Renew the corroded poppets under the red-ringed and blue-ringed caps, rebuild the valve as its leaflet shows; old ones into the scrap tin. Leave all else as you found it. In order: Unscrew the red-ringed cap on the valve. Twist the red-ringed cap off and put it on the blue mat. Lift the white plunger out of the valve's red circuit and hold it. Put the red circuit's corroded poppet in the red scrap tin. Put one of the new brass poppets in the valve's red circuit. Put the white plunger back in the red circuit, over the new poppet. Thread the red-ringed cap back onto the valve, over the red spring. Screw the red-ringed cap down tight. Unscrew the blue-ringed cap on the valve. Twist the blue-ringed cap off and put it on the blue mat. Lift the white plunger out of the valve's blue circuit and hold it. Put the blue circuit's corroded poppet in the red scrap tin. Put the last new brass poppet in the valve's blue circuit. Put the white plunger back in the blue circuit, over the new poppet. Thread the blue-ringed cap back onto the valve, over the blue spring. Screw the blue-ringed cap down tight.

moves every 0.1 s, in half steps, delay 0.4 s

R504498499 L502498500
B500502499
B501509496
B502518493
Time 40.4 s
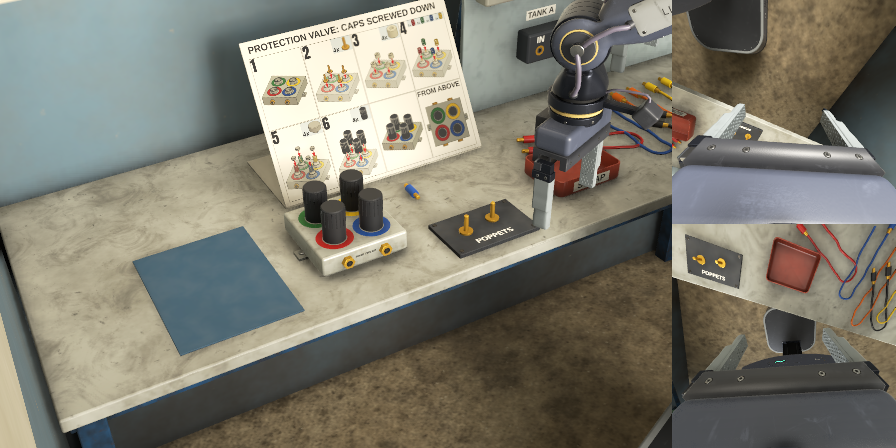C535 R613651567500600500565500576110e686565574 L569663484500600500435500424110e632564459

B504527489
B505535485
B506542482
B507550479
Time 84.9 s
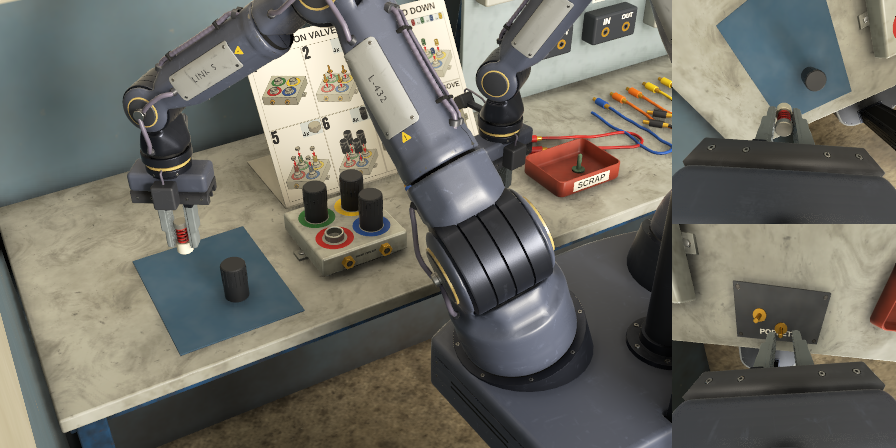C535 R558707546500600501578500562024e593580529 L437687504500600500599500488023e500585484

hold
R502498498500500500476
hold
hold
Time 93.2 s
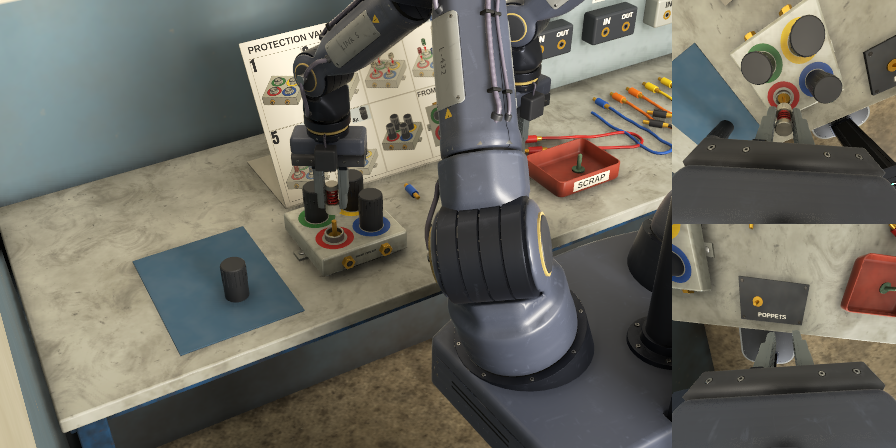C535 R566684550500600500579500562024e613569521 L492694534500600500599500488023e535583495

R502498498
hold
hold
hold
hold
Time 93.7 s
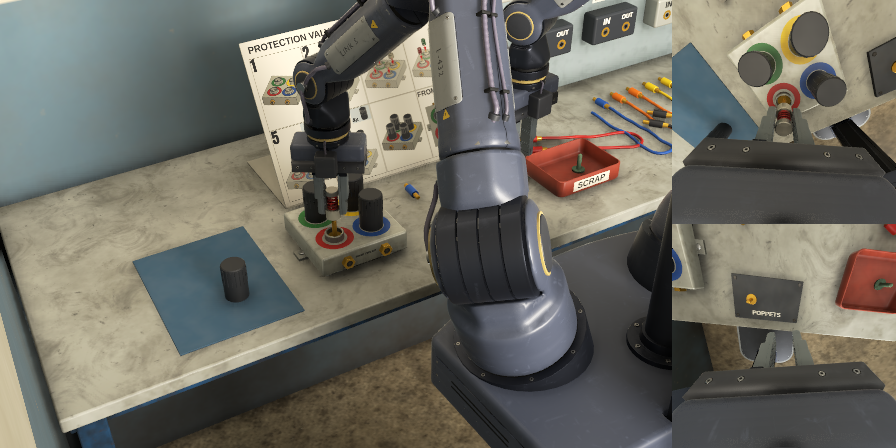C535 R567683550500600500579500562024e613569521 L491695534500600500599500488023e534583495

hold
R498500498
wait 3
R502498498
L500502498
L500508498
L500510498
L502510498
L502510498
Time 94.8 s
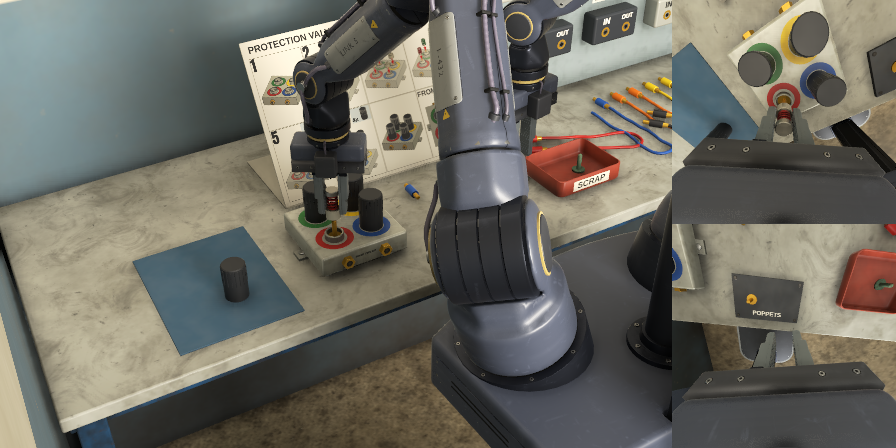C535 R566683550500600500579500562024e613569521 L491695534500600500599500488023e534584495

L502510498
L500510500
L500510500
L500510498
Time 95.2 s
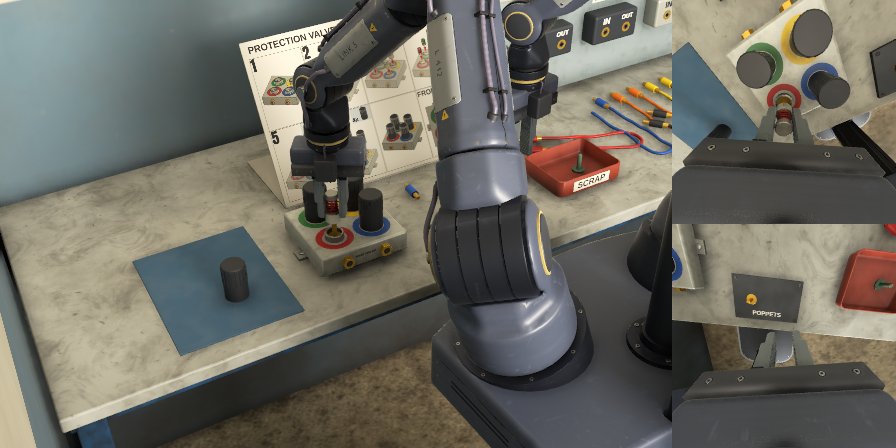C535 R566683550500600500579500562024e613569521 L491698534500600500599500488023e534585496

L502510498
L502510498
L502510498
L500510498
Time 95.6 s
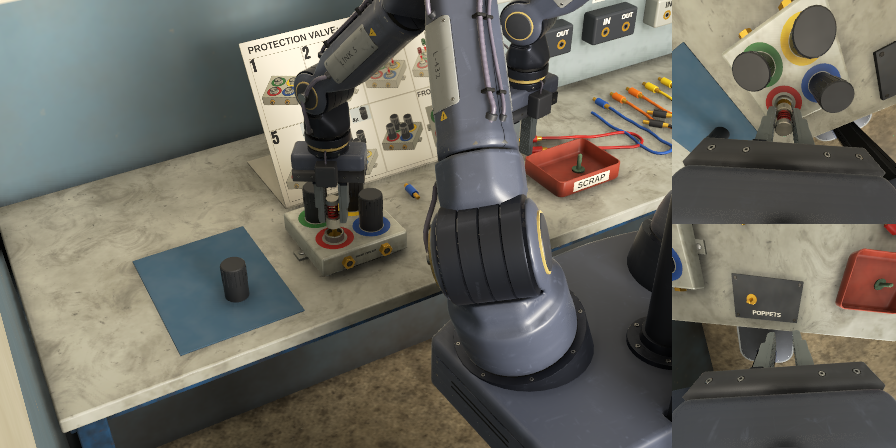C535 R566683550500600500579500562024e613569521 L491700534500600500599500488023e533586497

L500508498
L500508500
L502508500
hold
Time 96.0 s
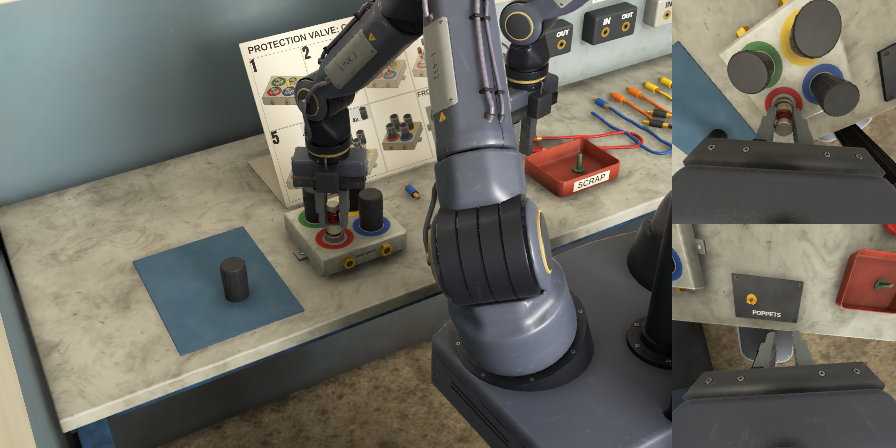C535 R566683550500600500579500562024e613569521 L491702534500600500599500488023e533587498

hold
L500500498
hold
L500500498500500500515
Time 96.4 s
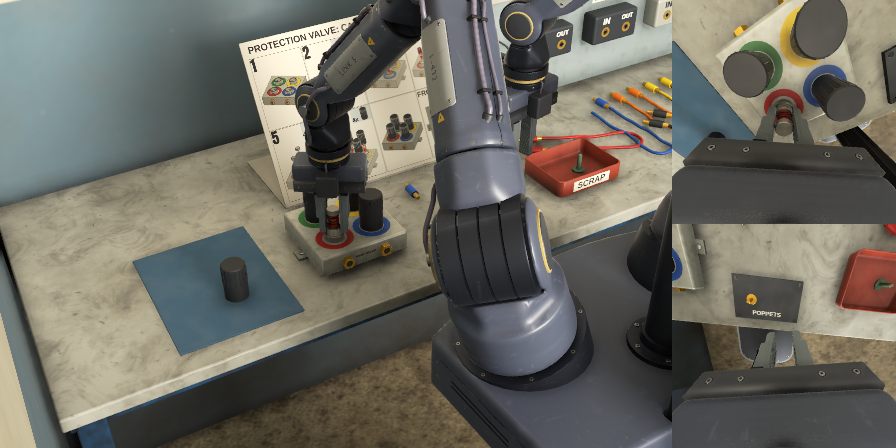C535 R566683550500600500579500562024e613569521 L491705534500600500599500488023e532588499

hold
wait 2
L502496498
L502478498
L500458498
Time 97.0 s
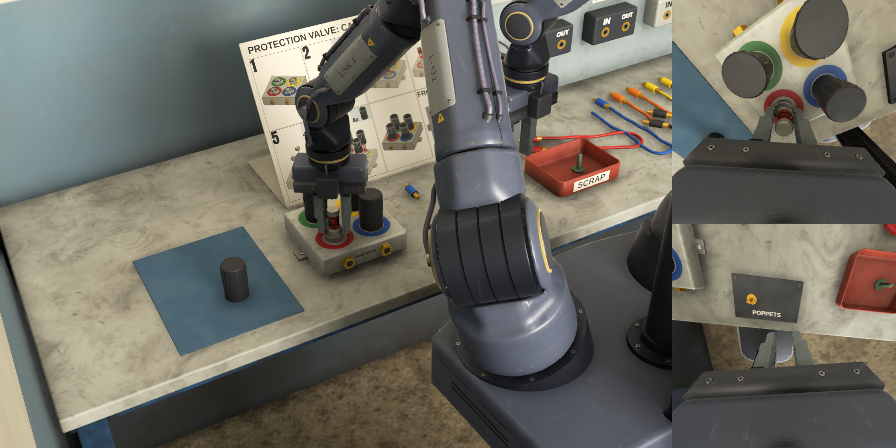C535 R566684550500600500579500562024e613569521 L491705534500600500599500488038e532588500

L497436496
L495428495502500500516
L477440485
L455466473
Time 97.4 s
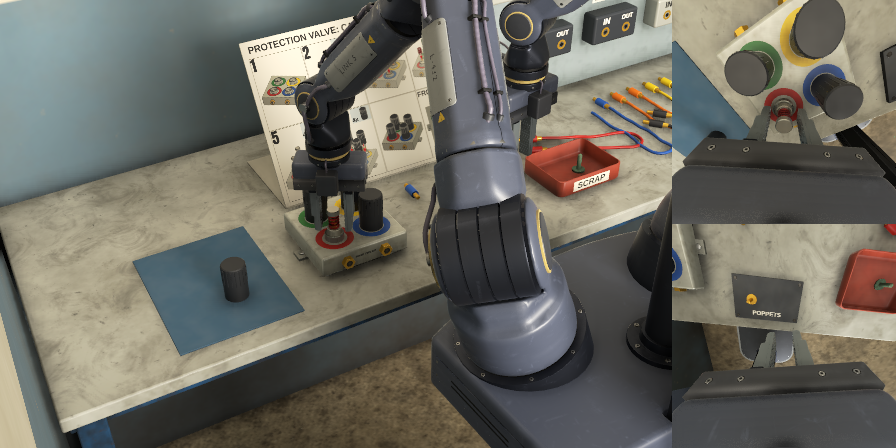C535 R566684550500600500579500562024e613569521 L491702534500600500599500488038e532588499

L433486460
L417494450
L408498446
L408500446
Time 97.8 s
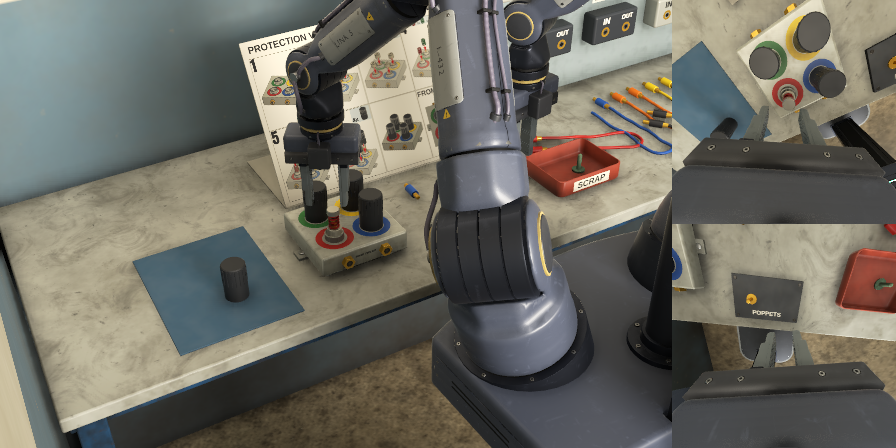C535 R567683550500600500579500562024e613569521 L487689531500600501599500488054e532580491

L411502447
L417508450
L433526458
L453544471
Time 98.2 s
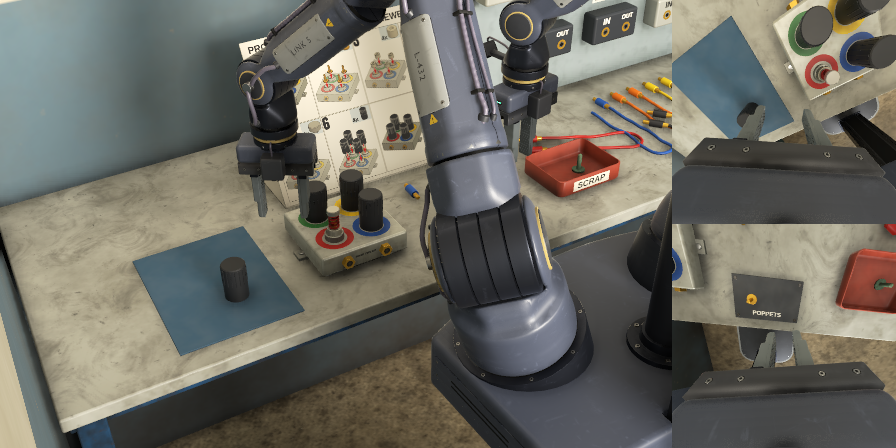C535 R566683550500600500579500562024e613569521 L470689522500600501599500488054e523580489

L475548484
L493538495
L502520498
L502506498
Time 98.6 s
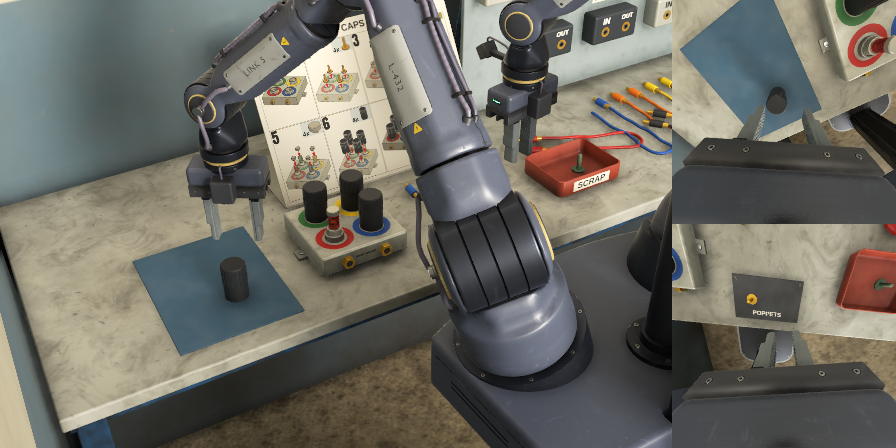C535 R566683550500600500579500562024e613569521 L454694512501600501599500488054e508584488

hold
hold
hold
hold
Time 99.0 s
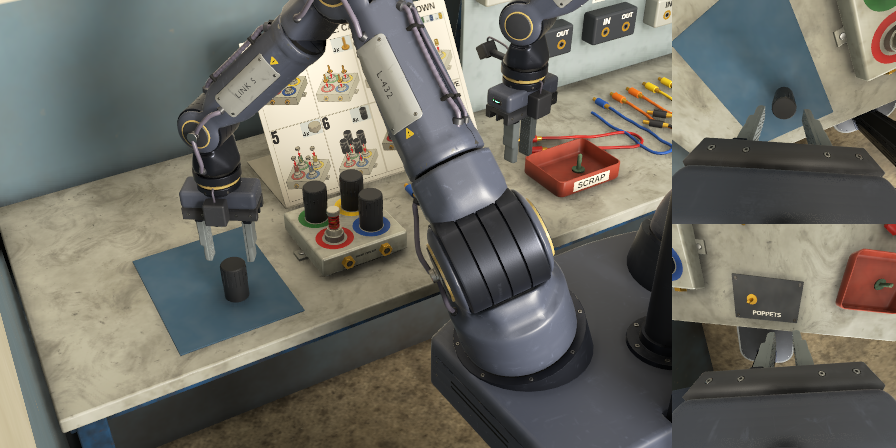C535 R566683550500600500579500562024e613569521 L452700511500600501599500488054e506587490

hold
L502512500
L502528500
L500544500
L500550500
L502546500
L502530500
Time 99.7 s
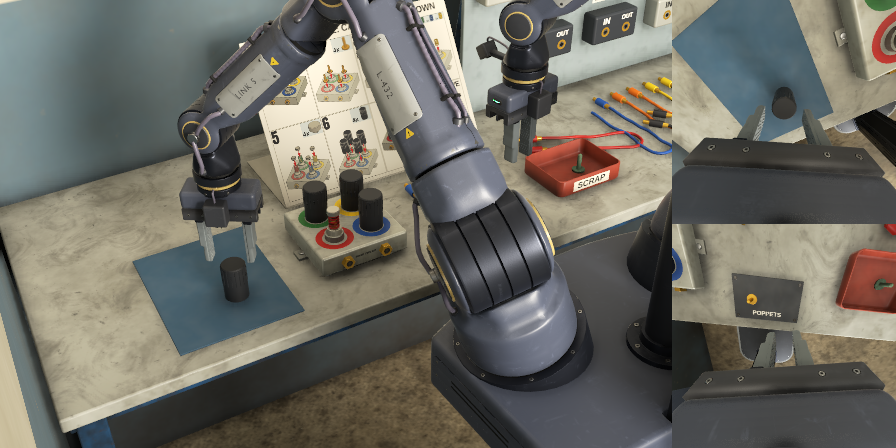C535 R566683550500600500579500562024e613569521 L453702511500600501599500488054e505589491

L502516500
hold
hold
L502498498500498500460
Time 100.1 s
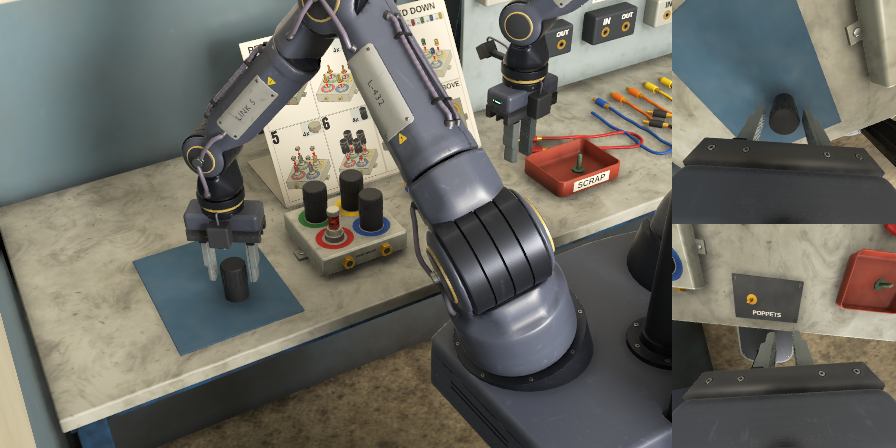C535 R566683550500600500579500562024e613569521 L452711512500600500599500488054e501594494

L502498498500498500460
L502498500500500500460
L500498500500500500460
L500498500500500500490
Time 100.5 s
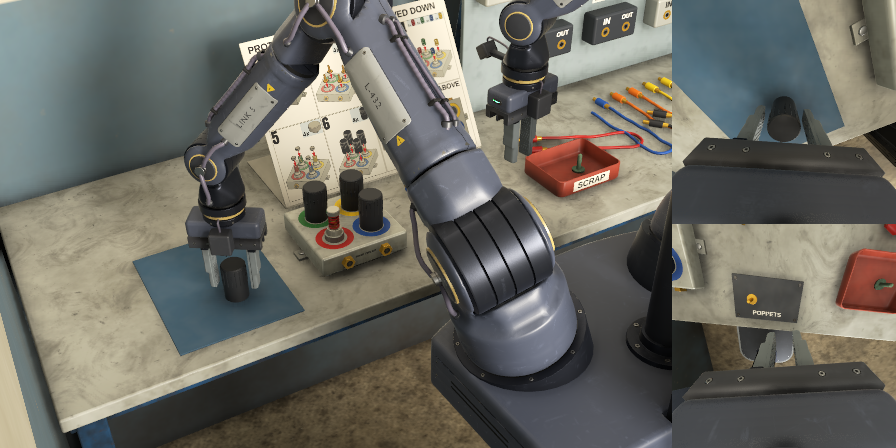C535 R566683550500600500579500562024e613569521 L452713512500600501599500488054e501595494

L502498498500500500490
L502498498500500500490
hold
hold
